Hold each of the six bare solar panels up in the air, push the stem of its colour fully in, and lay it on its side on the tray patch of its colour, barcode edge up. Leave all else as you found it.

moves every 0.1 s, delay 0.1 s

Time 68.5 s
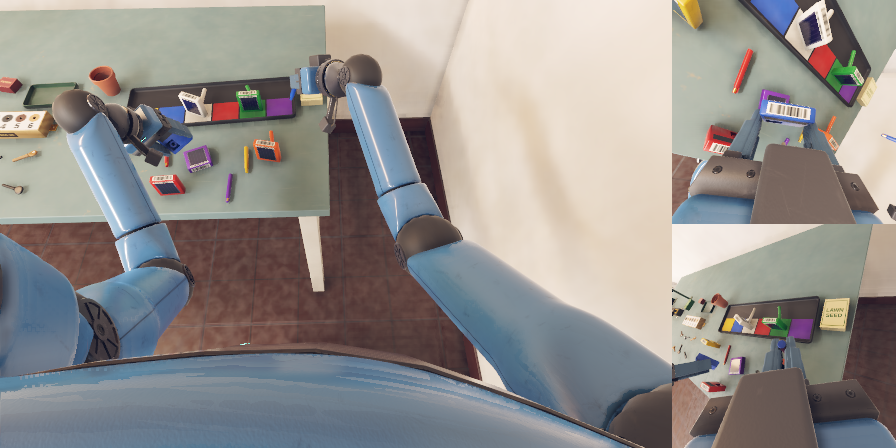C563 R477641410443556560582534547009e534621299 L410658382525585546578454543059e428640289

L537494516492486490500
L537495515492486490500
L537495516493485490500
L537495517493485490500
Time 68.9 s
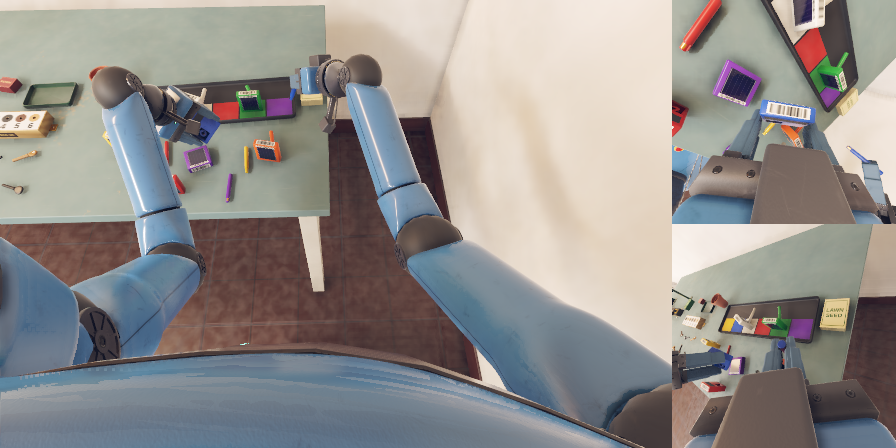C563 R477641410443556560582534547009e534621299 L427656390528587541558450564059e433638295

L538496516493486490500
L538496517493486490500
L538497517493486490500
L538498517493485490500
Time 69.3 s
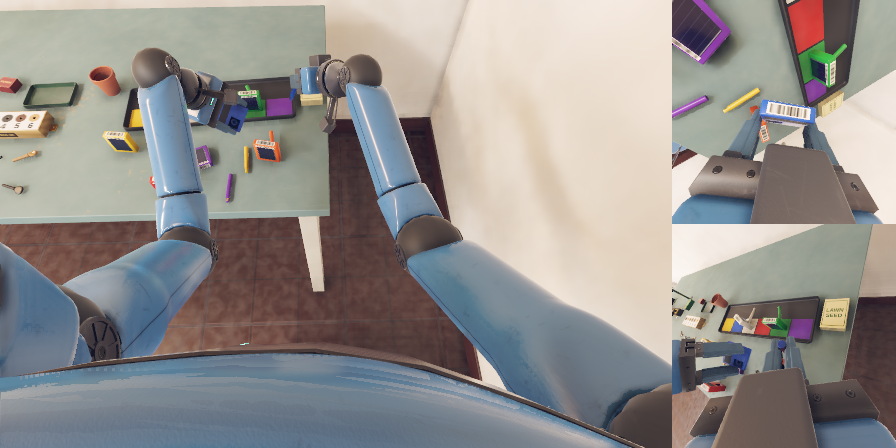C563 R477641410443556560582534547009e534621299 L443655397533586538535452580059e438635301

L538499518493485490500
L538499519493486490500
L537501518493486490500
L535501517494487491500
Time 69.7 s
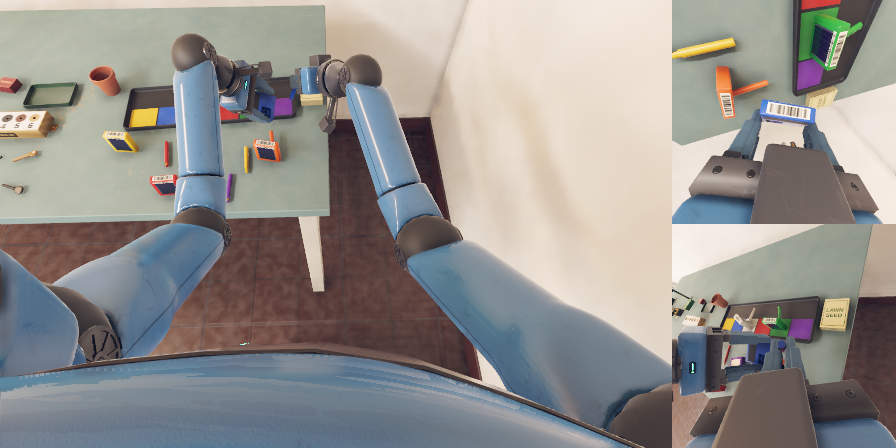C563 R477641410443556560582534547009e534621299 L461655406538585536508458590059e443630308

L527501513495490493500
L517501508497493496500
L508499504499497498500
L502499501500499499500
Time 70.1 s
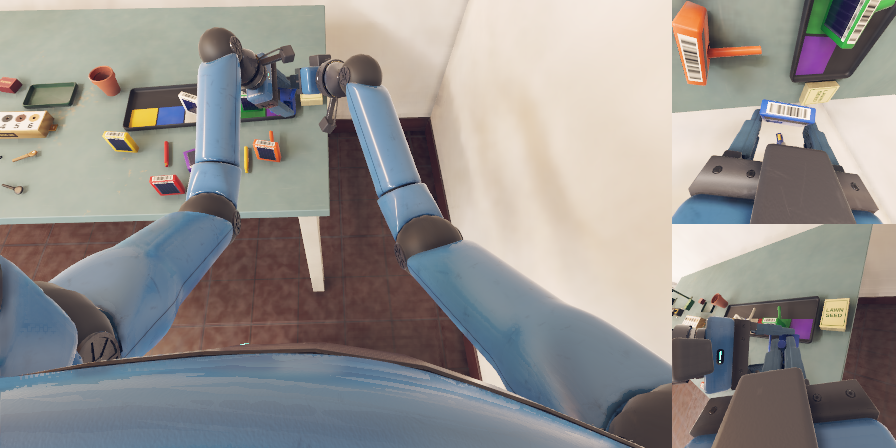C563 R477641410443556560582534547009e534621299 L471656411540584536493464593059e448627312

hold
hold
hold
hold
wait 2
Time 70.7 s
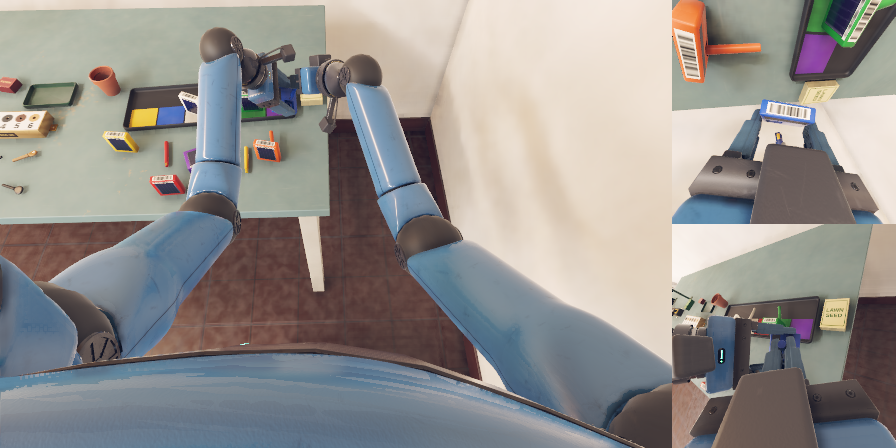C563 R477641410443556560582534547009e534621299 L471656411541584536492464593059e448627313

hold
R500501500500500501500 L501498500
R500503501 L501497500
R499504501499499501500 L501496500
R499503500 L502496500
R499502500 L502496500
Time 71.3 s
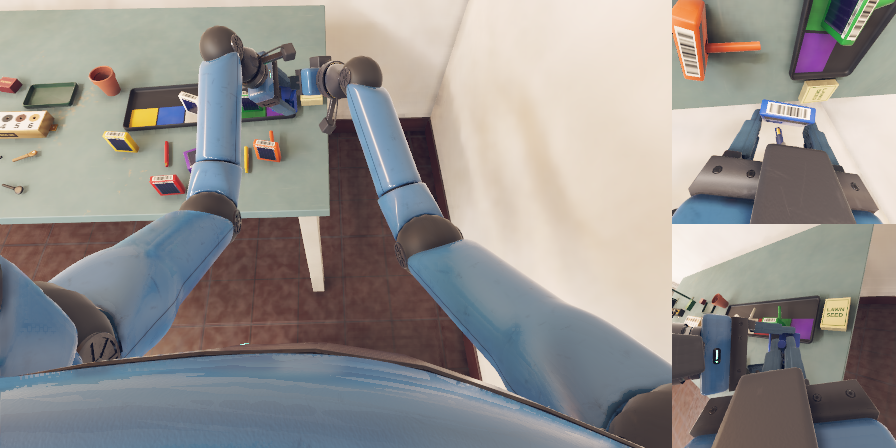C563 R476642410442556559581535547009e534621300 L471655411540584536492464593059e448626313

hold
R499500499 L500498499
R499501499 L500497499
R499502500 L501497500
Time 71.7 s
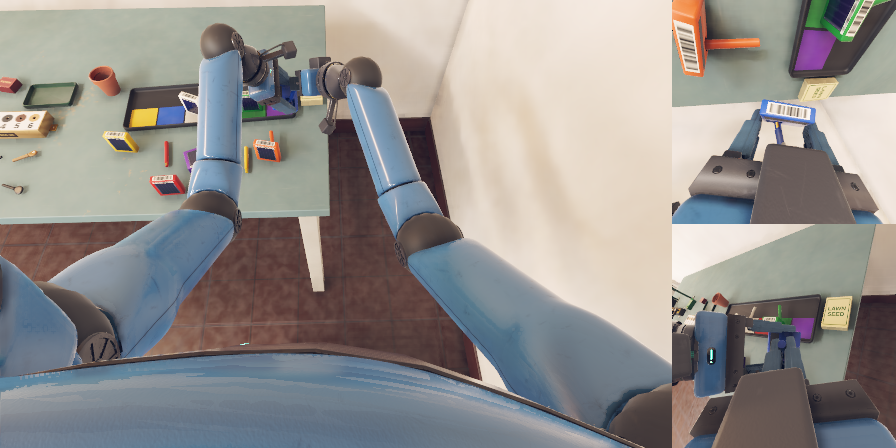C563 R476642410441556559581535547009e534621300 L472654411540584536492464593059e448626313

R499502500 L501497500
L502497500
hold
hold
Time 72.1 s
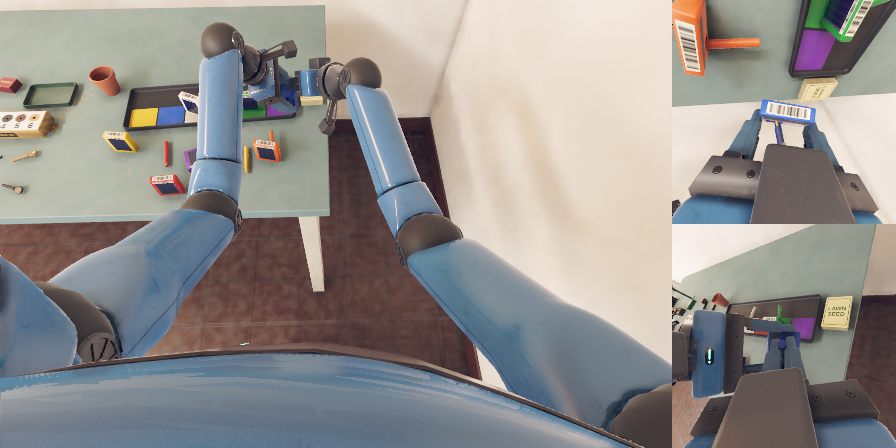C563 R476643410441556559581535547009e534621300 L472653411540584536492464593059e448626313

R499503499
hold
R499502501 L501497500
R500501502 L501498500
R501501501
R502501500
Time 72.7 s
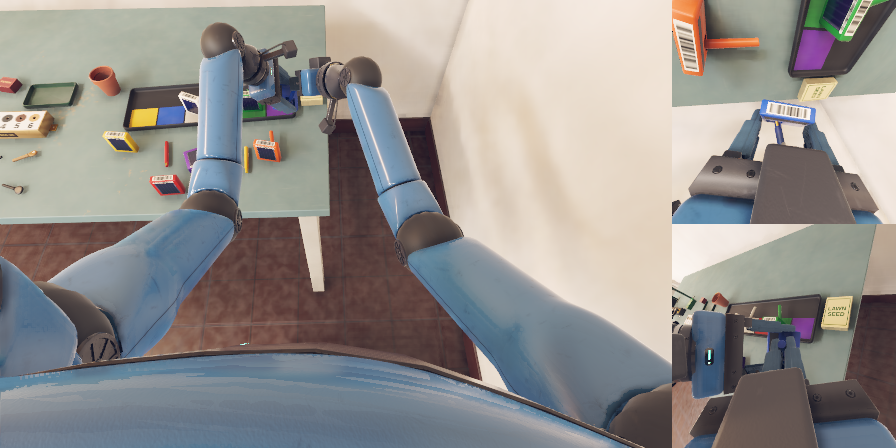C563 R476643410441556559581536547009e534620300 L472654411540584536492464593059e448626313

R502501498 L500498499
R501501497
R499501497
R499500498
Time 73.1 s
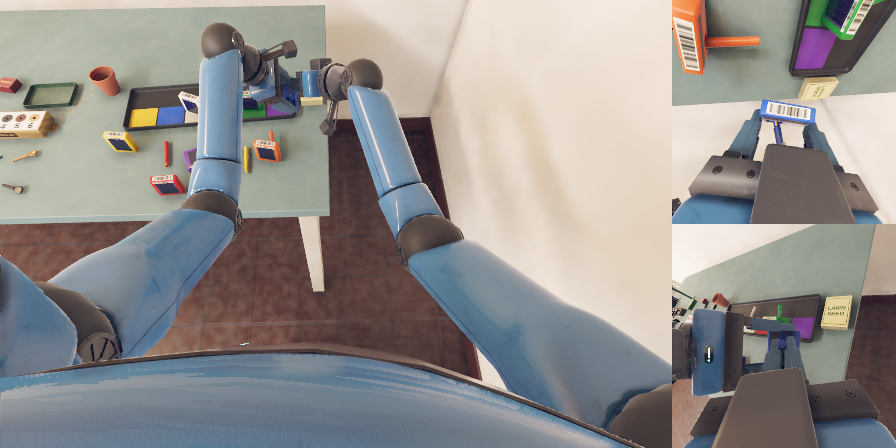C563 R476643410441555559581536547009e535621300 L472653411541584536492464593059e448626313

R498499499
R497499500
R497499501
R498499502
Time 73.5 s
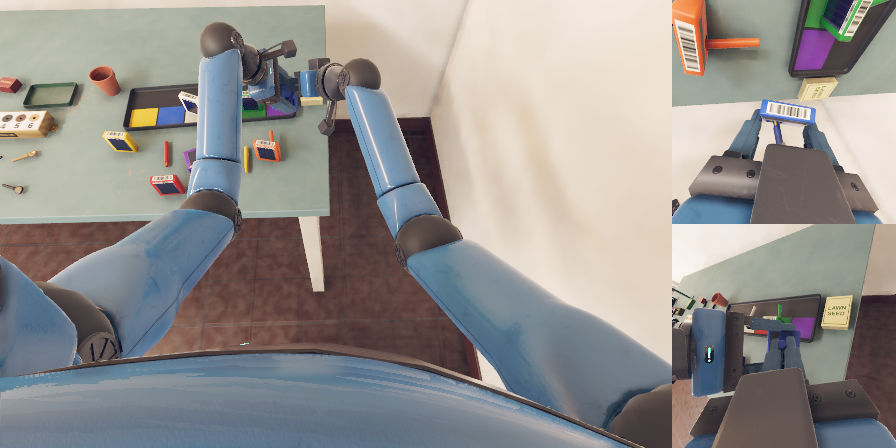C563 R476643410442556559581535547009e534621300 L472653411540584536492464593059e448626313

R500500502
R501500502
R501501500 L502499499
R500501499 L502498498
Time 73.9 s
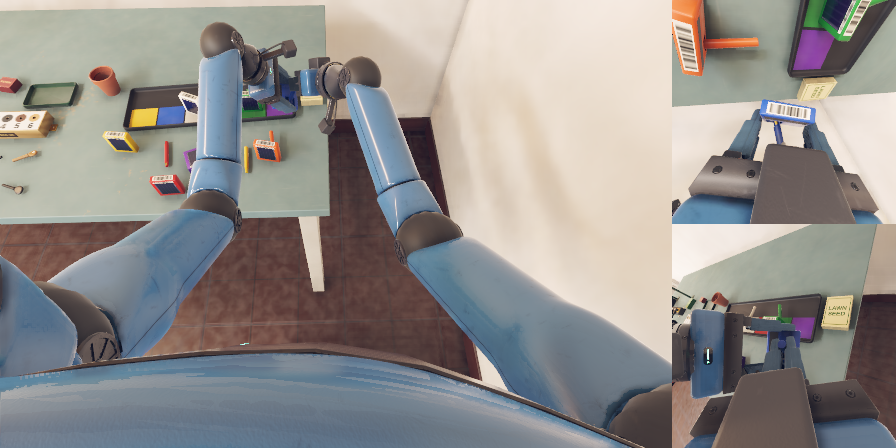C563 R476643410441556558581536547009e534620300 L472653412540584536492464593059e448626313

hold
R499501499 L501498499
hold
hold
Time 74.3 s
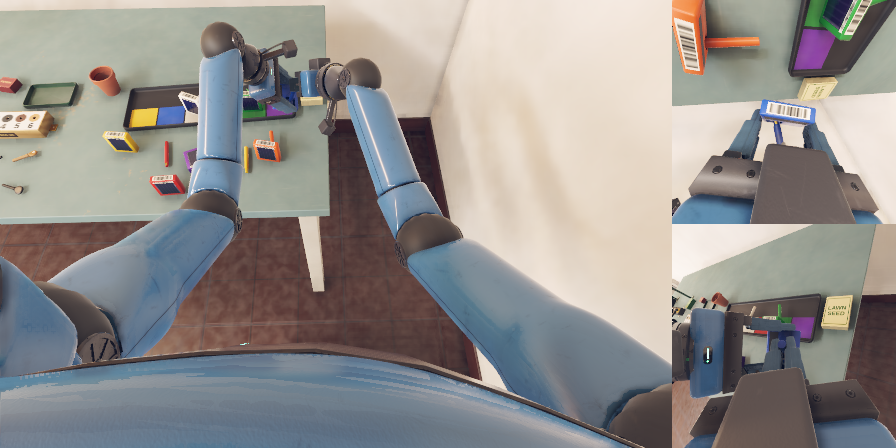C563 R476643410441556559581535547009e534621300 L472653411540584536492464593059e448626313

R499503500 L502496500
R498505499 L503494500500500499500
R497507499499500500500 L503492500500501498500
R497509499 L504491499
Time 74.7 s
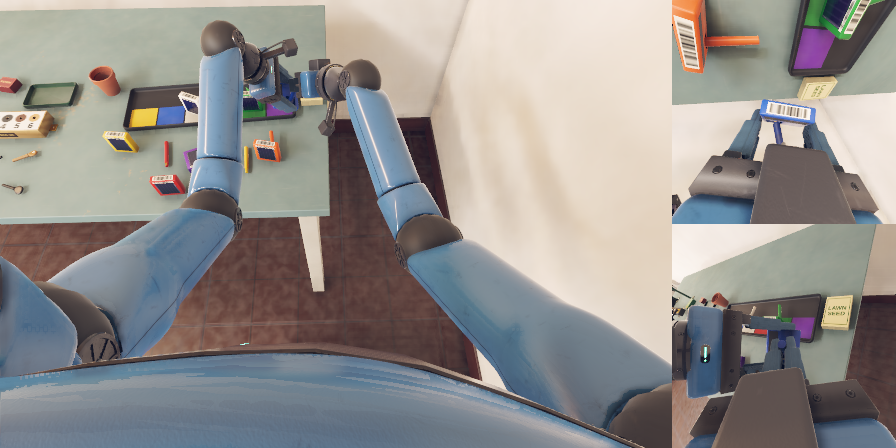C563 R476643410441555559581535547009e534621300 L472653411540584536492465593059e448626314

R497509499499499499500 L504491500
R497509499 L505491500
hold
L503493499
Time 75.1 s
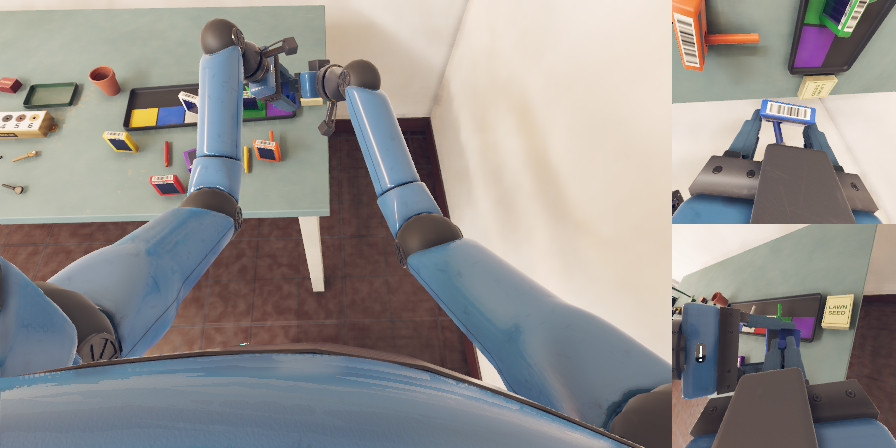C563 R475644410441556559581535547009e534621300 L473652411540584535492465593059e448625314

R498505499499500500500 L502495499
R499503499500500500500 L501497499501500499500
R499500500 L500499500500500500500
R500499500500501500500 L499501500
R500498500
hold
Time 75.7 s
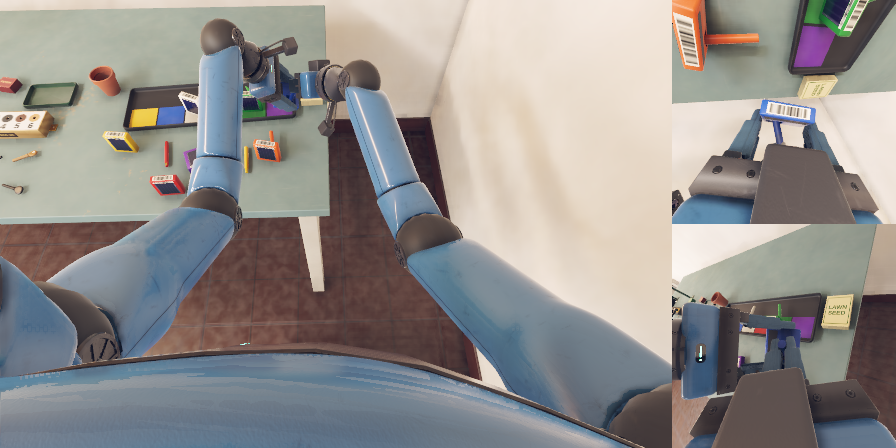C563 R475644410441556559581535547009e534621300 L473652411541584535492465593059e448625314

L499501499
hold
R501498500 L500501499500500501510
L500500500
R501499500 L500500500500500500500
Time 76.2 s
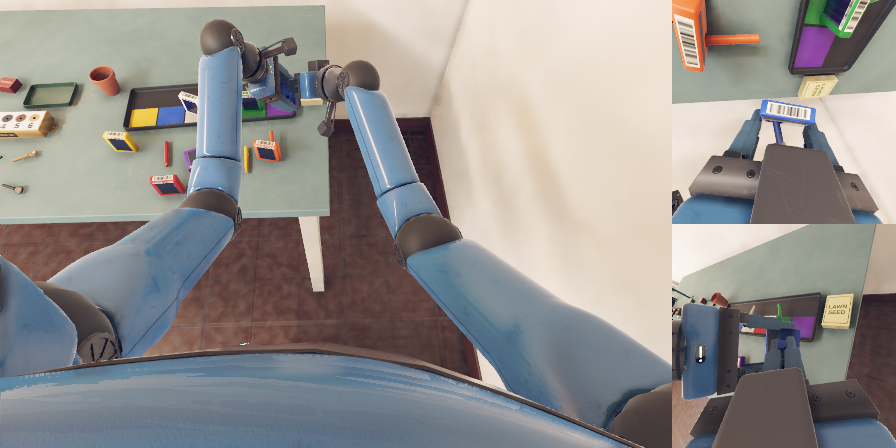C563 R475644410442556559581536547009e534621300 L472652411541584535492465593059e448626314

hold
R500500499 L500500499
hold
hold
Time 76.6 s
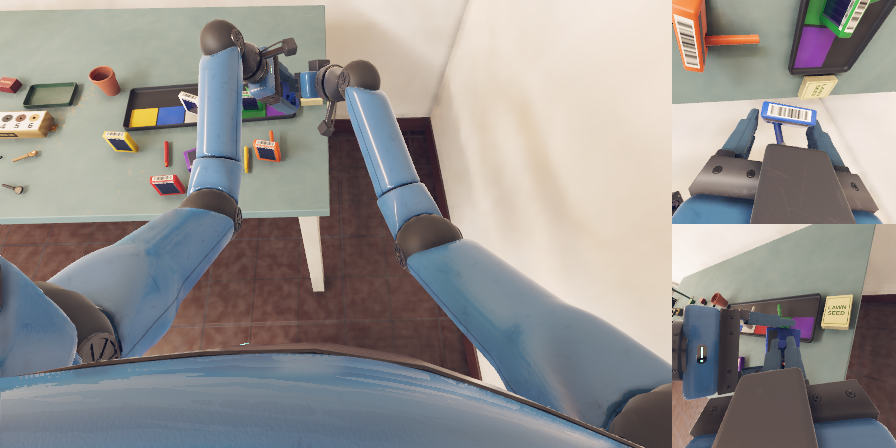C563 R476644410442555559581535547009e534621300 L472652411541584535492465593069e448626314

hold
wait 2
L497493497
L492485493
R498500497498499501500 L485478485502501502500
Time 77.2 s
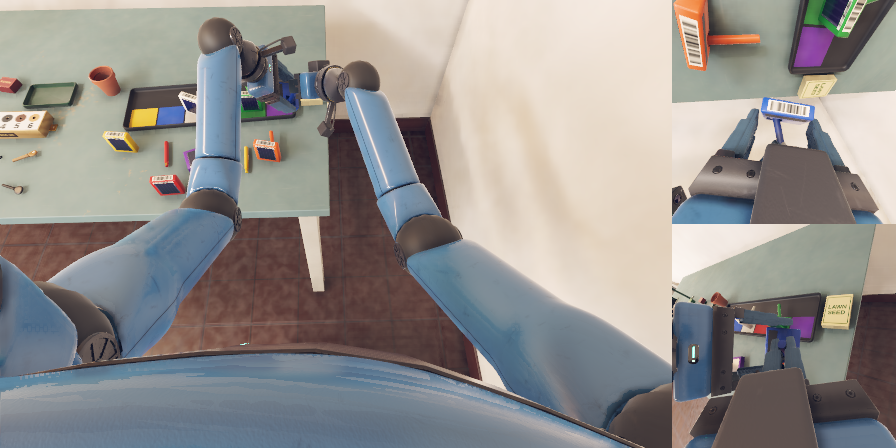C563 R475644410442556559581536547009e534621299 L472650410541584536492465593069e448626314

R494502492495498502500 L480476477504502504500
R488505484491496503500 L476483468506504507500
R483507477486495505500 L474492461509507510465
R481507473484495506500 L475498458511508512500
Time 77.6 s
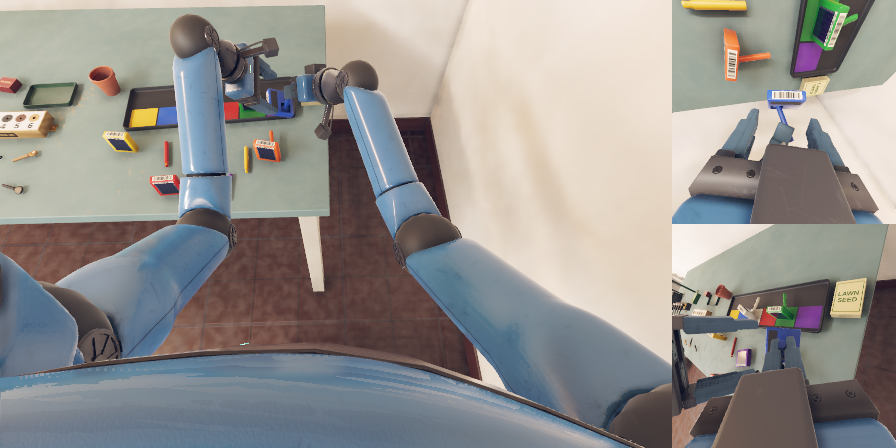C563 R472646405437559550578543546009e534620300 L462642399535584541499457590069e445631308

R481505471483494506500 L477500458512509512500
R482503470483494506500 L478501459512509512500
R482501470483494506500 L480501460511508513500
R483499470482494506500 L482500462511508513500
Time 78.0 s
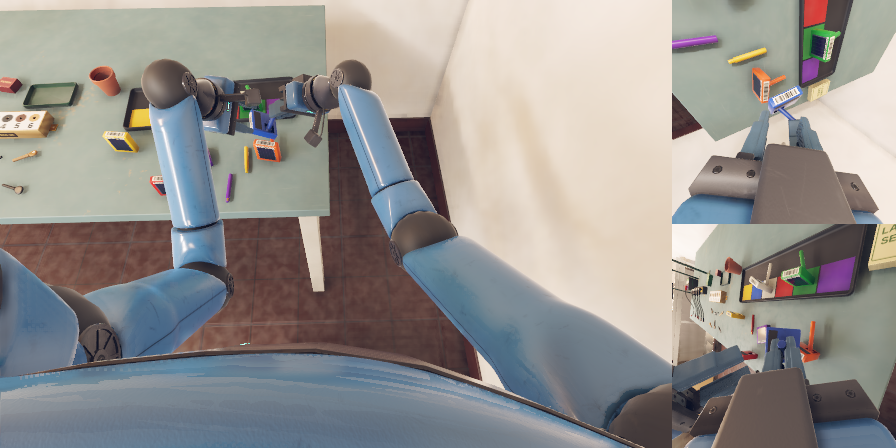C563 R463648392428563529569561538009e532619300 L452642381526581552520443580035e444642290

R484496470482494506500 L483498463512509512500
R485494470483494506500 L483496465512509512500
R486493471484494506500 L485496469512508513500
R489493478488495505500 L490500479512508513500
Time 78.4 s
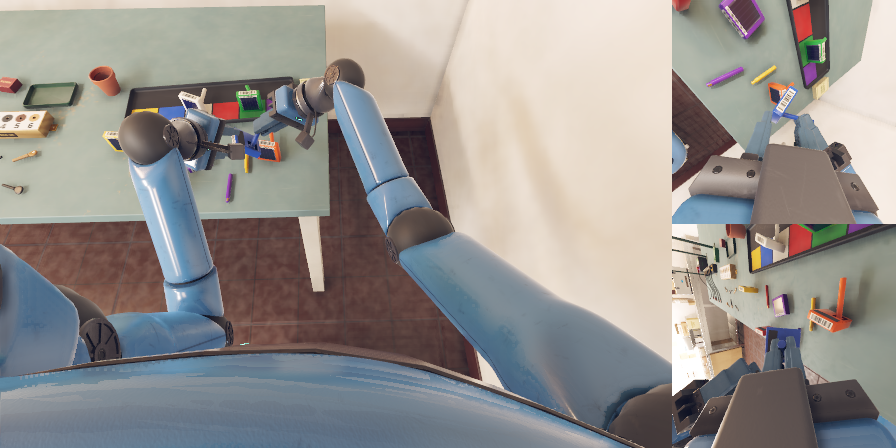C563 R456647379421561505560576526009e531618301 L445640365519575564541435564034e445648271

R493495486492497503500 L495505492511508512500
R497497494496498501500 L499511507510507510500
R500499499 L502516517508506508500
L504518521505503505500
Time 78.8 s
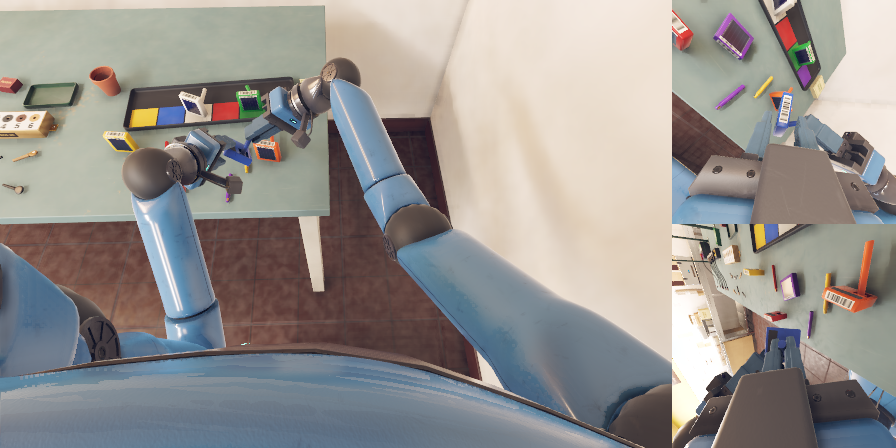C563 R454645374419558495556580520009e530617302 L443644364515566573558434548034e447650257

L504517519
L503511513
L501504506500500500500
L500501502
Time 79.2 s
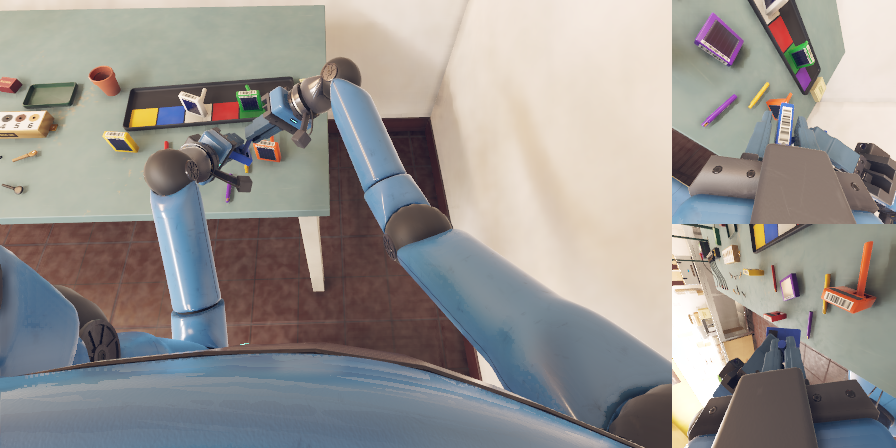C563 R454645374419558495556580520009e530617302 L444650371514565575561435545034e447650257

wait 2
L500500499500500500476
hold
L500499500
hold
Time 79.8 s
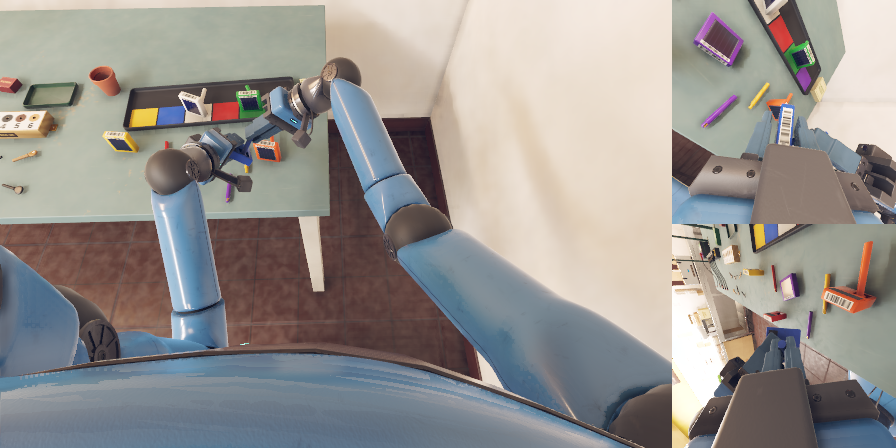C563 R454645374419558496556580520009e530617302 L444650371514565575561435545034e447650257

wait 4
R500500500500500500511
hold
hold
hold
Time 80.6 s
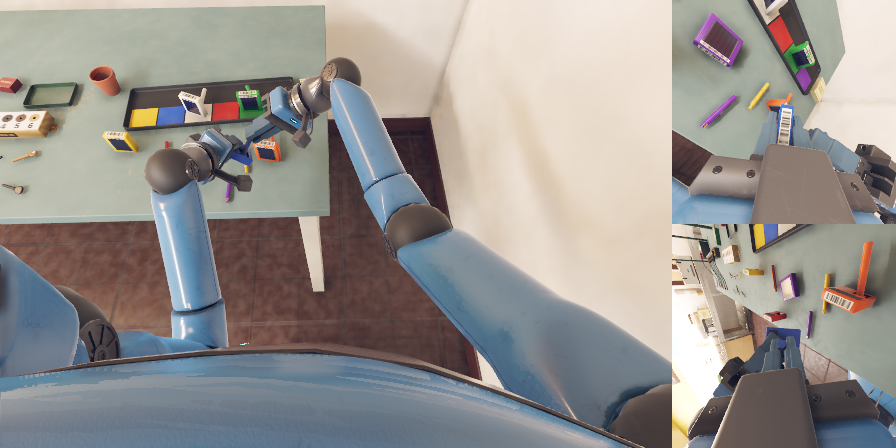C563 R454645374419558495556580520009e530617302 L444650371514565575561435545021e447650258

hold
hold
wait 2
R504497497
R509495494499501501500
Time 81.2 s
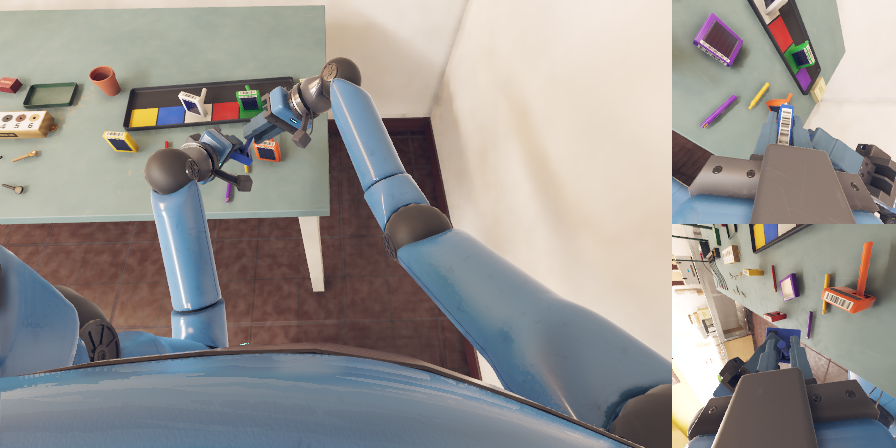C563 R454645374419558496556580520020e530617302 L444650371514565575561435545021e447650258

R511499492499502502500 L497498502
R509504493499502504500 L491495505500499502500
R501513497497504506500 L479490512499498504500
R493521502497505506500 L468485520498497506500
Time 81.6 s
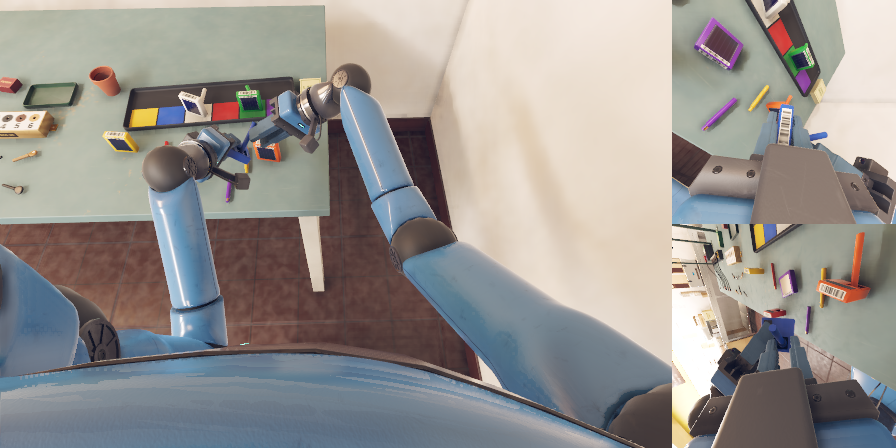C563 R458645371417556497554582518020e533622298 L442649372513565575562436545021e447650260

R492519503498504505500 L459484526497495509500
R495512502498503503500 L455485529497494510500
L454488530497494511500
L454492531497494512500
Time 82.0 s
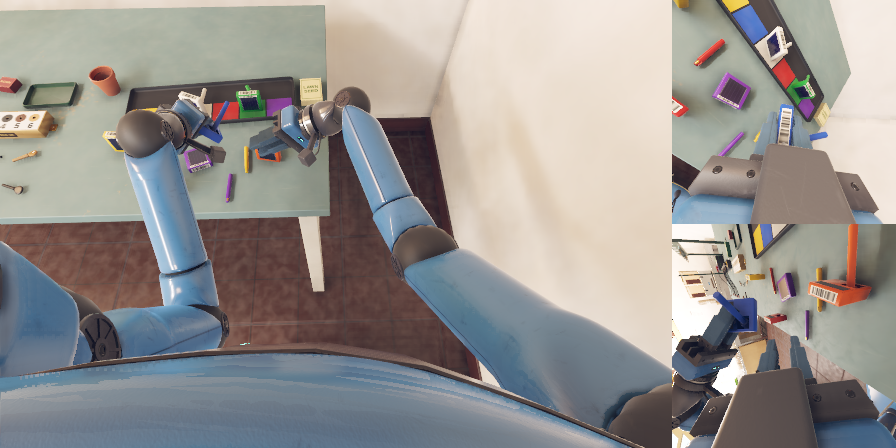C563 R455652372413549500549586511020e533624296 L425643383500569573566445552021e442647275

L455497533497493514500
R500500500 L456502535497492515500
L457507536497492515500
L459511536496492516500
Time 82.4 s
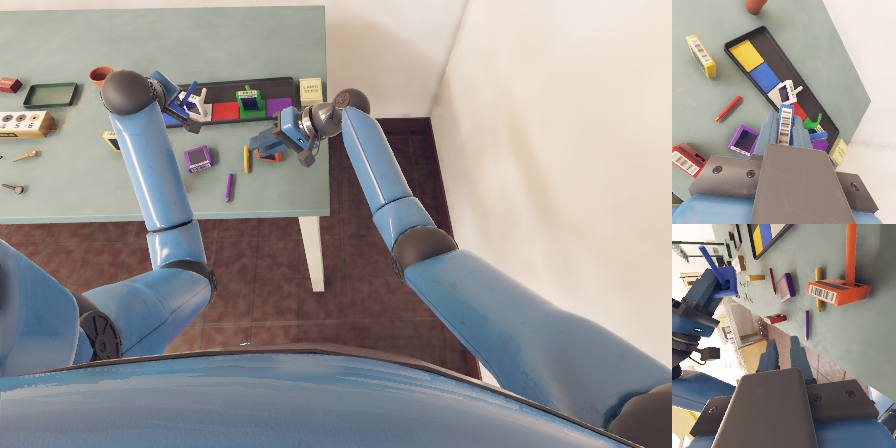C563 R455653372413549500549586511020e533624297 L405642398479570568570462561021e437640291

L463516535496492517500
L468522534496492517500
L477529531497492516500
L486535527497492515500
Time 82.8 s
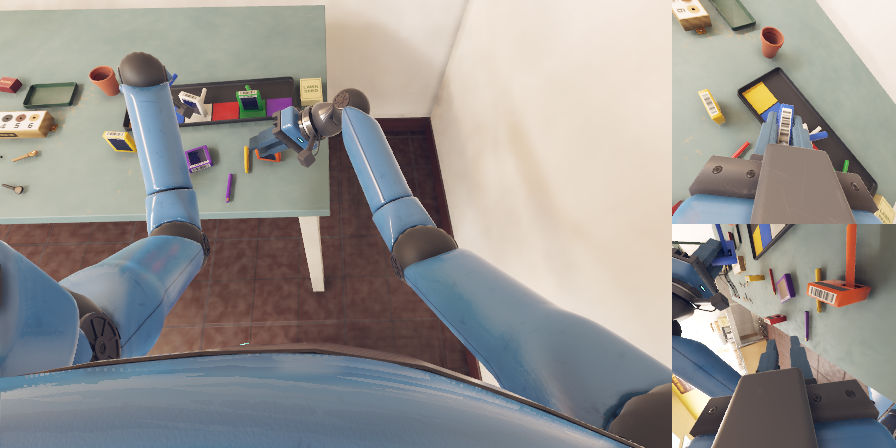C563 R455653372413549500549586511020e533624297 L388649414454566559568483571021e434632304

L494539521498494512500
L499539515498497509500
L502531507499499505500
L503522502
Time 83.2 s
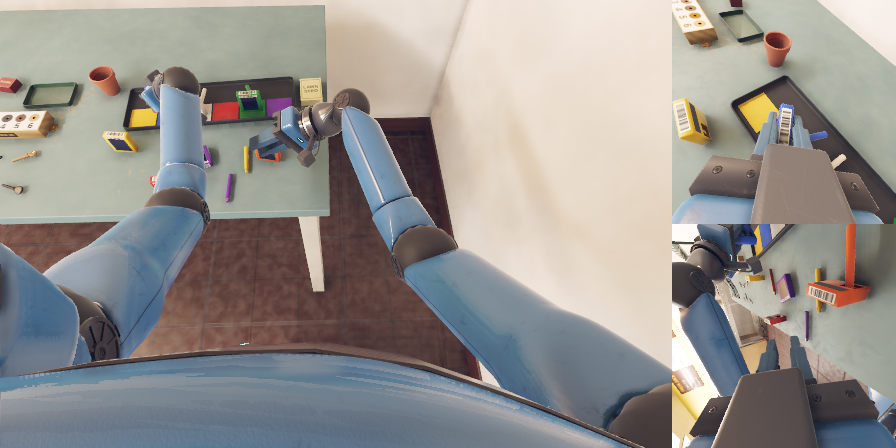C563 R455653372413549500549586511020e533624296 L383665423437559551563499578021e435623315

L502513500500500500500
L501506500
hold
hold
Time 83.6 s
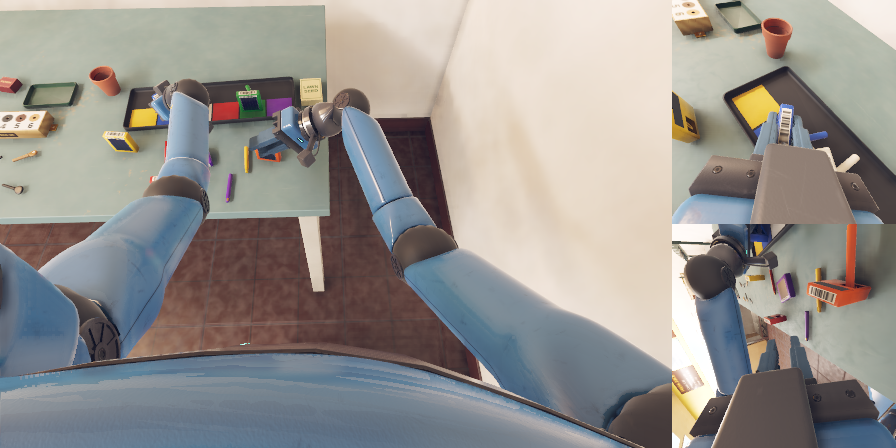C563 R455653372413549500549586511020e533624297 L384672424436558551562500578021e436621317

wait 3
L500500499500500500510
L500500499500500500507
hold
hold
